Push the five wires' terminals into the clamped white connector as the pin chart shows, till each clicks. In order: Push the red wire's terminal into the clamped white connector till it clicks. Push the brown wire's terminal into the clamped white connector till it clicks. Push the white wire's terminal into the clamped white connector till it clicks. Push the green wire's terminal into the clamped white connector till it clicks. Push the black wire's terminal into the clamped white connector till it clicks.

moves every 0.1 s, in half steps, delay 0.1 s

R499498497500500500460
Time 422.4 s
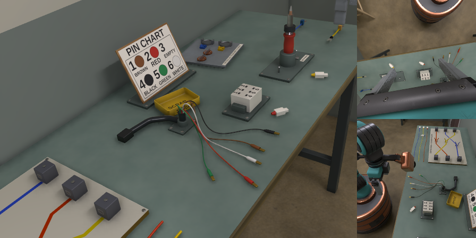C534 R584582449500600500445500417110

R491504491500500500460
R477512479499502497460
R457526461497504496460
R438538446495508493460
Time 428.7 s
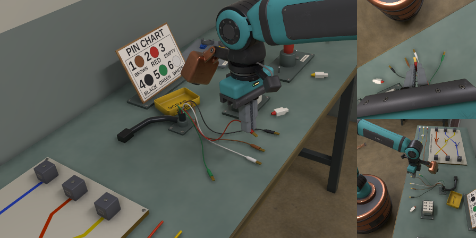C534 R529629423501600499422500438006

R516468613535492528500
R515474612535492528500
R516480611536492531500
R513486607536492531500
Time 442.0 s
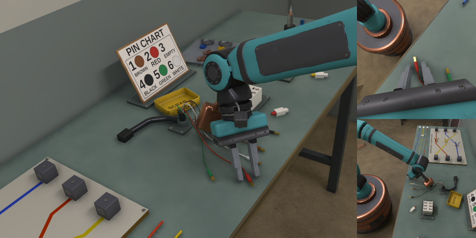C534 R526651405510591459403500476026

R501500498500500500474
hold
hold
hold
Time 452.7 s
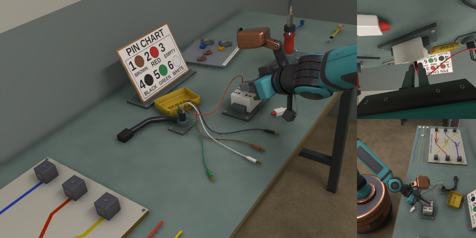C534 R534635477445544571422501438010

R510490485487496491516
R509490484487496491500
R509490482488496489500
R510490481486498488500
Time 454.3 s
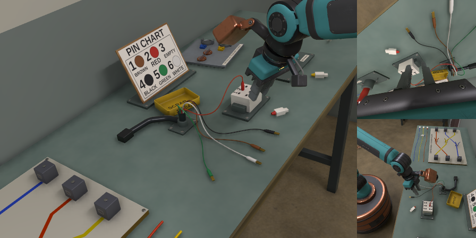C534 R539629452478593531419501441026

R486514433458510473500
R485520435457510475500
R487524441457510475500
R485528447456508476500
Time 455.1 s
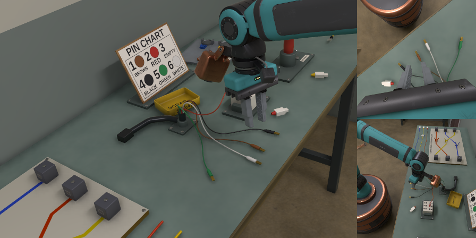C534 R534637433510598484413501451026

R496526486471504487500
R498526492478502490500
R499522493486502492500
R500518496
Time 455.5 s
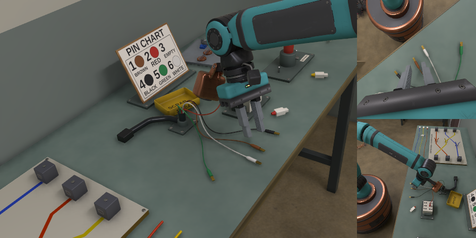C534 R534642430519592466412500453026

R500512496
R499508497
hold
R501500498
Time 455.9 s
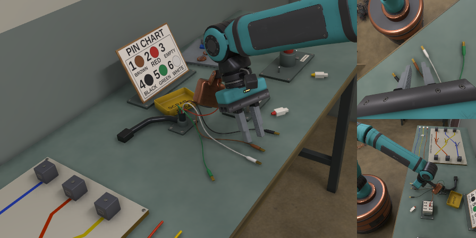C534 R533645430520590463412501453026

hold
hold
R501506498500502500500
R503516499
R503524499
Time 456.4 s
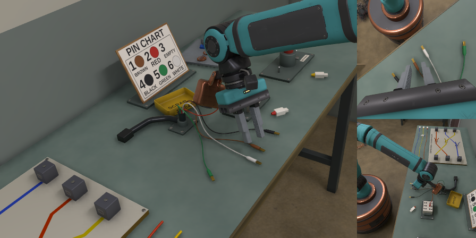C534 R533645430520591463412500453026

R503526499502502501500
R501520498
R501514498
R501506498500500500500
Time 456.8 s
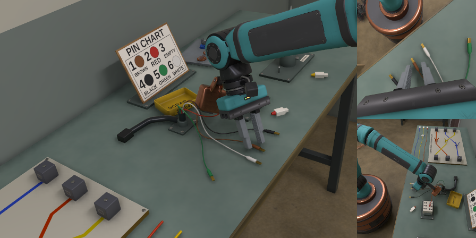C534 R534650430520591463411500454026

hold
R501500498500500500474
hold
hold
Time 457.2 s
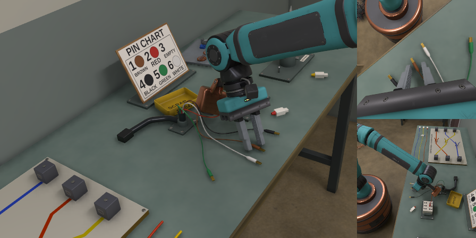C534 R534651430519591462411500455021

hold
hold
hold
R501482498505500503500
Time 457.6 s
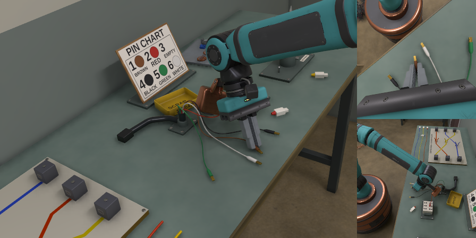C534 R534651430519591462411500455007

R501462503512498507500
R500438509522496510500
R502424517531494514500
R500422530536492517500
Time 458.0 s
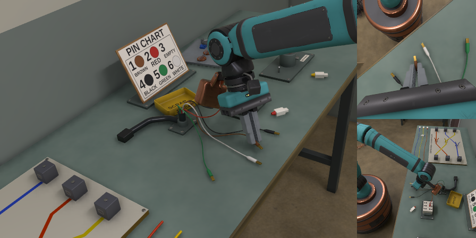C534 R534646431517593468411500454007

R501422541541492522500
R501430553542492523500
R502438560542492523500
R501446566542490523500
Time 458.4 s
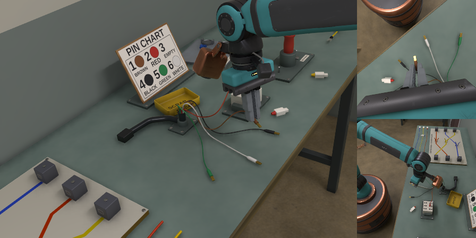C534 R534633438507599490413501450007

R501454571542490523500
R500464572544490524500
R499472570543492525500
R497478569542492527500
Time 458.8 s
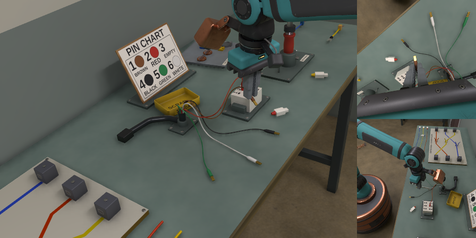C534 R534625450493599514416502445007

R496484566540492526500
R495490563540490526500
R497494557540490526500
R495500552542490527500
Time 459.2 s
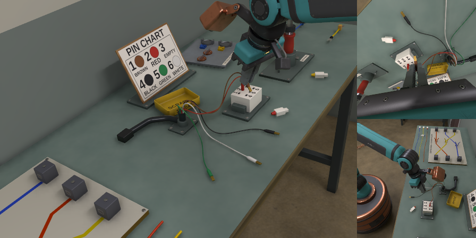C534 R533622461477590536419503442007

R492504544541490529500
R492510536539490530500
R493510530537490529500
R497510523532492524500
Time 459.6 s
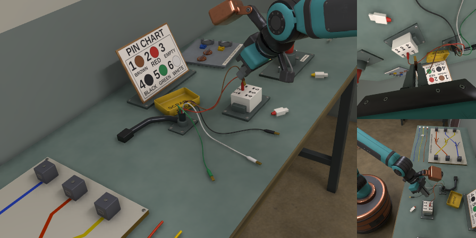C534 R531623470460575554422504437007

R499510515528494520500
R500508509523496517500
R500506504517496514500
R501506503514496512500
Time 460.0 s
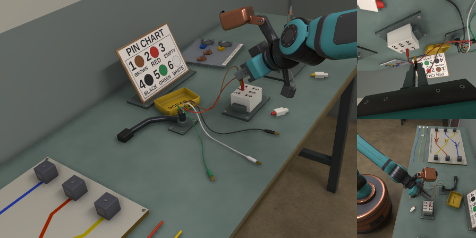C534 R530625473449558563424505435007

R500504500512496511500
R502506501513496509500
R500504500511496508500
R500504500511498508500
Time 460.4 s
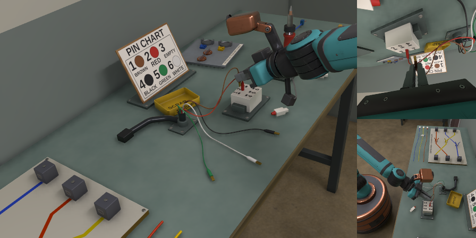C534 R530626474444550566426505433007

R500504500510498507500
R500504500508498506500
R500502500
R501504498
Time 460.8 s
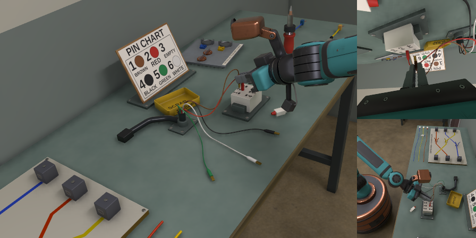C534 R530628474441543568426505432007

R501504498502500501500
hold
hold
hold
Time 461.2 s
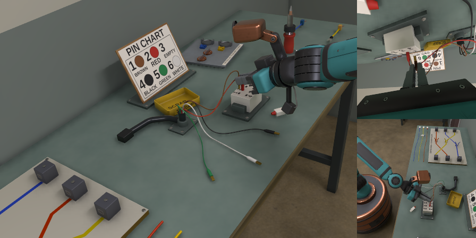C534 R530629474440542568427505432007

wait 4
R499502497498500504500
R499508497
R499512497498500504500
R500512496
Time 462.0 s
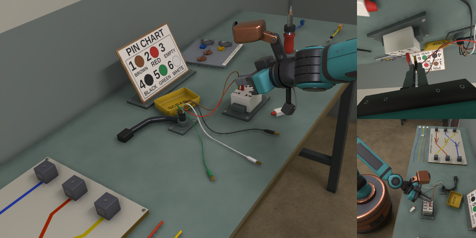C534 R530630474440542568427504432007

R502510496
R501508498
R501508498
R499510497
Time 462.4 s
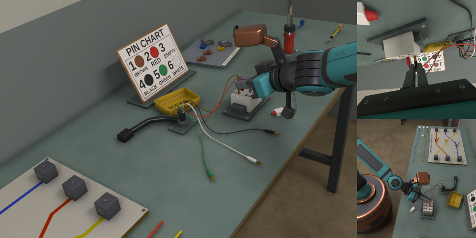C534 R530632474439542568427503432007

R499514497
R501516498
R501520498
R501522498
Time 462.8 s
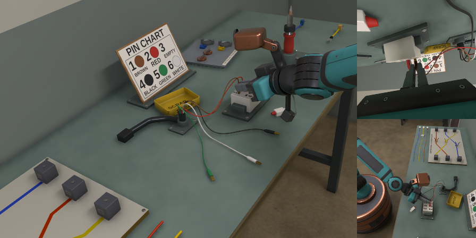C534 R530634474439541568426503432007

R501522498498500499500
R501520498
hold
hold
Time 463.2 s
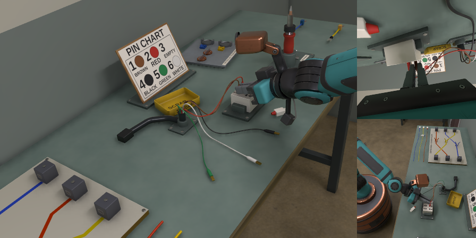C534 R530635474439540568427503432007

hold
hold
R499510497
R499504497
R499500497
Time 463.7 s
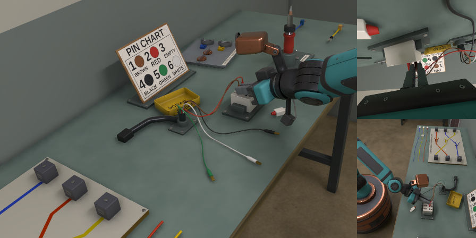C534 R530636474439540568426503432007

R501496498
hold
R501496498
hold
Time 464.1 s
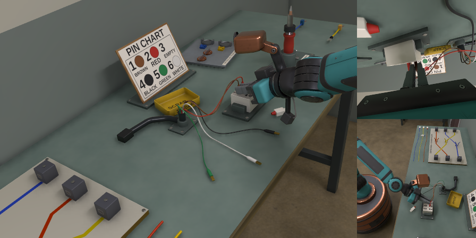C534 R530636474439542568427503432007

hold
R501496498500500500510
R501496498500500500503
hold
hold
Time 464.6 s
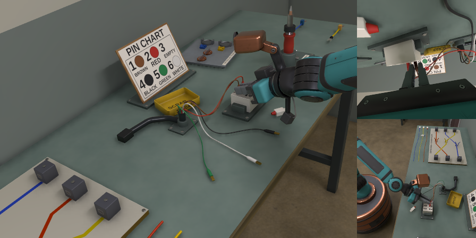C534 R530636474439542567427503432010

hold
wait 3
R505494491498500499500
R510492485496500495500
R513490480492498494500
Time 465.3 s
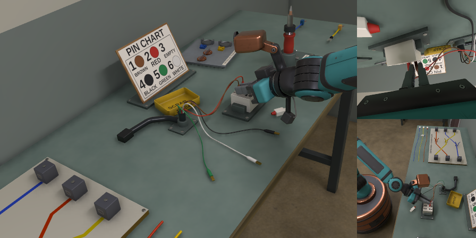C534 R531636474439543567427503432010

R513490480490498490500
R512488482488496489500
R512488482486498488516
R515488481485498485500
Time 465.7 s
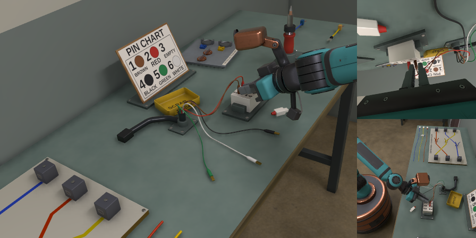C534 R533634471441550563428503431011

R513488480485498485500
R511486474482496483500
R512486470481496481500
R512484461477494476500
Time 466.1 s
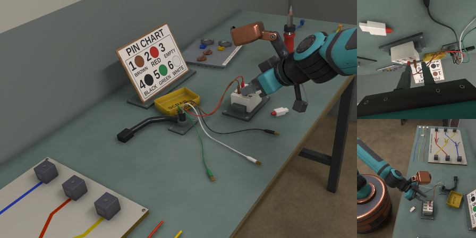C534 R534632467445561557429502429026

R512484452472494471500
R511484442469494470500
R507486436468494467500
R504488429469494465500
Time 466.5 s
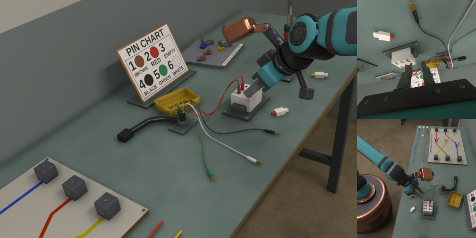C534 R536630459454577544432502426026

R499492427469492465500
R494494422469492465500
R491498420469492465500
R489504419469492465500
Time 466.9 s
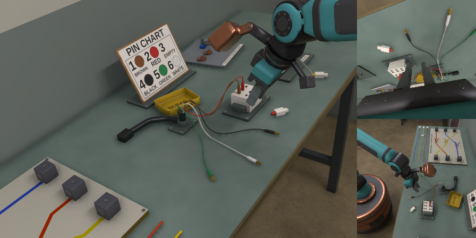C534 R536629447470592527436502423026

R485510422469492465500
R484516423470492463500
R482518427470492463500
R484522432470492463500
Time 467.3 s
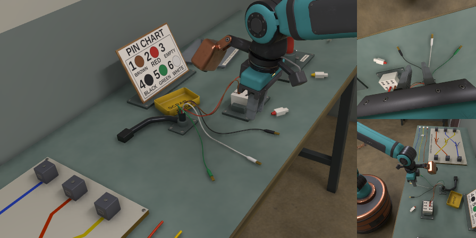C534 R534631434490599510439502420026

R485524440470492463500
R485528447472492464500
R488532455472492463500
R489532465472492463500
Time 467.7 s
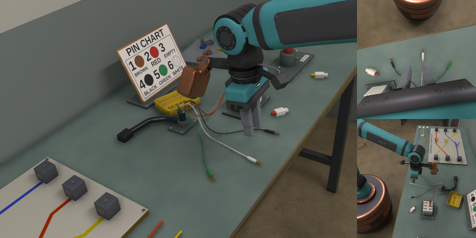C534 R531635424512599493443501418026

R493530476475492466500
R495528484478494473500
R498524490484496480500
R499522493490498485500
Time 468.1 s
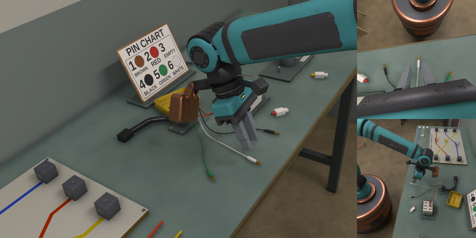C534 R530641420531593481447500415026

R500520496
R500516496
hold
R501504498
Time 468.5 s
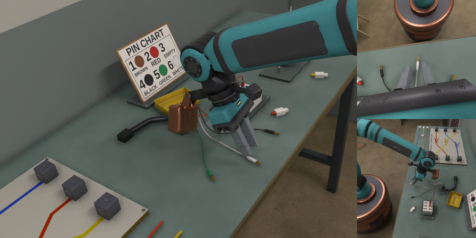C534 R530644420536591478448500415026

hold
hold
hold
R501508498500504500500
R501518498500510500500
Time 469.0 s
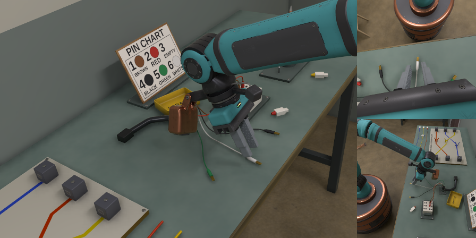C534 R530645420536591478448500415026

R503526499500512500500
R503526499
R504520497
R502514496
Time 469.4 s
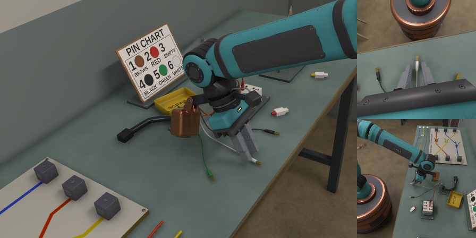C534 R530649420535591476443500418026

hold
hold
R501500498500500500474
hold
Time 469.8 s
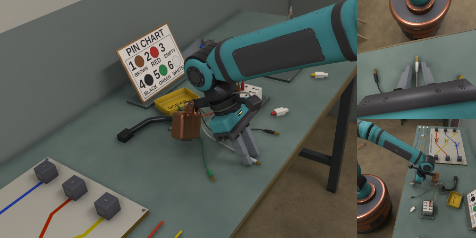C534 R530651420535591476443500418026

hold
hold
hold
hold
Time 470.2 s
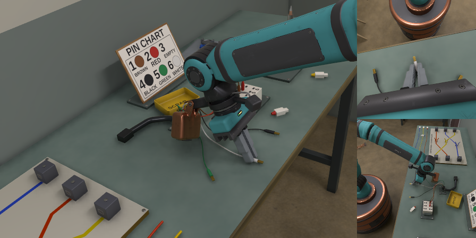C534 R530651420535591476443500418007

R502482501504500505500
R503462504508500511500
R504438514514500521500
R507426524519500528500
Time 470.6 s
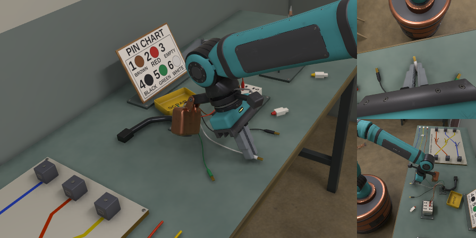C534 R530647420531592478443500418007

R512424541523500533500
R516424554524500536500
R519430569526500537500
R521438579527500539500
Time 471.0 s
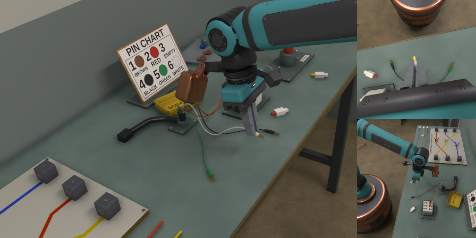C534 R532635428513599490443499418007

R521448588528500537500
R522454591528498537500
R522464594528498537500
R521470593528500540500
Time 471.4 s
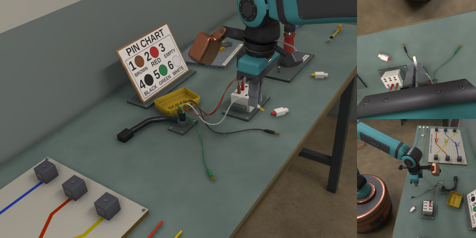C534 R535626443490599505443499418007

R519478592528500540500
R518484589528500540500
R515490583527500539500
R513494577527500539500
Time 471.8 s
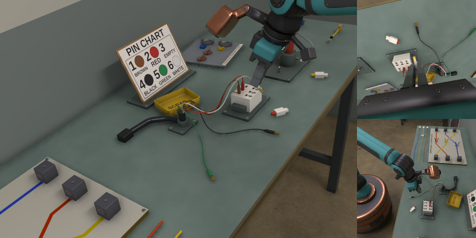C534 R538623458467592520444498417007

R511500569527500539500
R509504564527502539500
R507508554527502539500
R505510546527502539500
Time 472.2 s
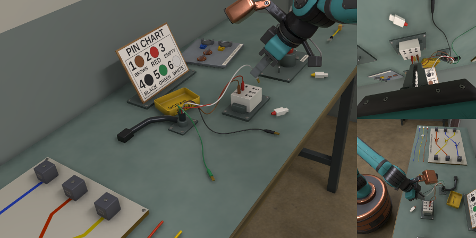C534 R540623471447578533444497417007

R503512536527500539500
R504512527527500539500
R502512517524502536500
R503512511520502531500
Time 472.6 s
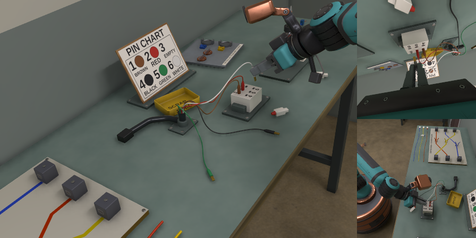C534 R540626477431558543445497417007

R502510505515502524500
R501508503511500517500
R501506503508500511500
R500506500505500507500
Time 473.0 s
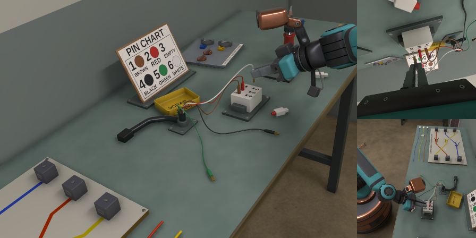C534 R541628478425544548445497417007

R500506500
hold
hold
hold
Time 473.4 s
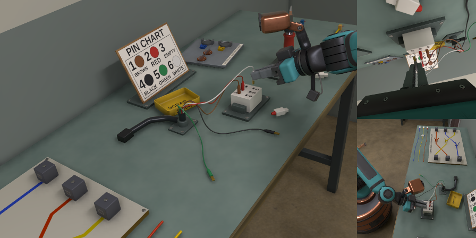C534 R541629479424542549445497417007

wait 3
R500502496
R500508496
R499512497
R501514498
R501512498
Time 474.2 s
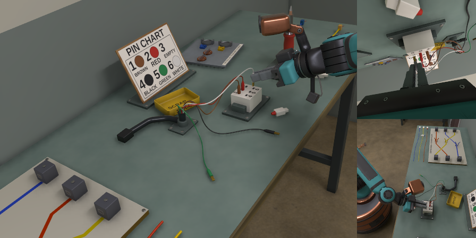C534 R540631479424542549445497417007

R502510496
R501508498
R501510498
R501514498
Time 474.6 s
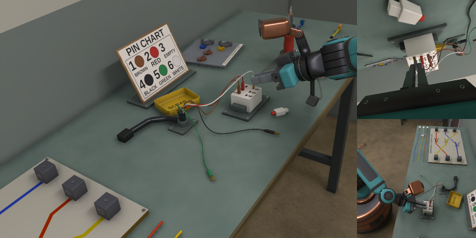C534 R541633479423542549445497417007

R499520497
R499518497
R499520497
R499520497
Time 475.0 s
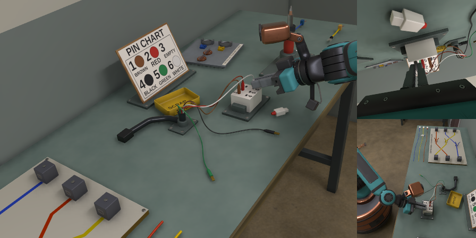C534 R541636479423541549445497417007

R499520497
hold
R499520497
hold
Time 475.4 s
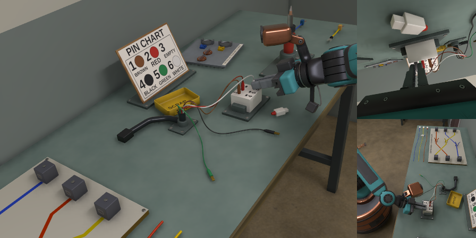C534 R541636479423539550445497417007

hold
R499510497
R499504497
R499500497
R499496497
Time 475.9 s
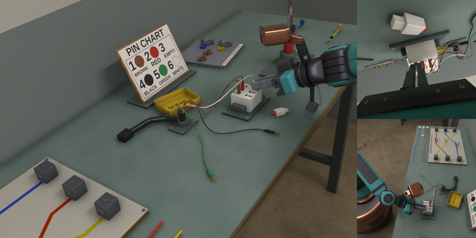C534 R541636479423540550445497417007

hold
hold
hold
R499496497500500500510
